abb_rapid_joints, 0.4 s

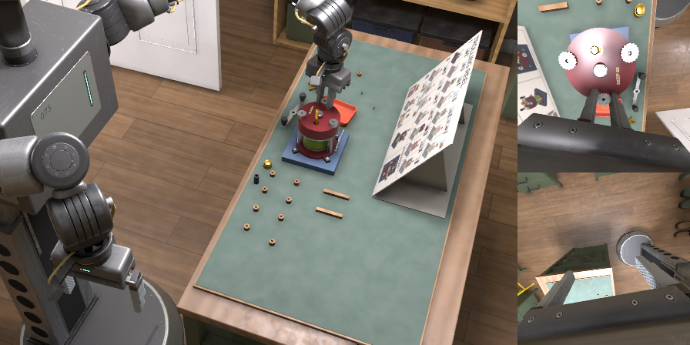R joints 158 37 -141 107 -78 46 -135, 440 -371 458, 0 0 -100, -99 -10 0, 110. L joints 109 50 -129 78 -68 17 8, 551 505 160, 0 0 -100, -95 32 0, 22. Torso joints 845. Base. Camera 868 -813 1418, -23 61 -76, 93 37 2
T_ROB_R: MoveAbsJ [158.1,37.4,-140.6,106.9,-77.7,46.4,-135.2], vmax, fine, tool0;
T_ROB_R: g_MoveTo 110.0;
T_ROB_L: MoveAbsJ [108.7,50.1,-128.9,78.0,-68.3,16.6,8.4], vmax, fine, tool0;
T_ROB_L: g_MoveTo 21.7;
Set_torso [845.4];
Set_base [0.0,0.0,0.0];

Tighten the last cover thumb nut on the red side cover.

T_ROB_R: MoveAbsJ [158.1,37.4,-140.6,106.9,-77.6,46.3,-135.2], vmax, fine, tool0;
T_ROB_L: MoveAbsJ [109.1,49.8,-130.2,78.1,-67.5,17.1,-47.9], vmax, fine, tool0;
T_ROB_L: g_MoveTo 13.0;
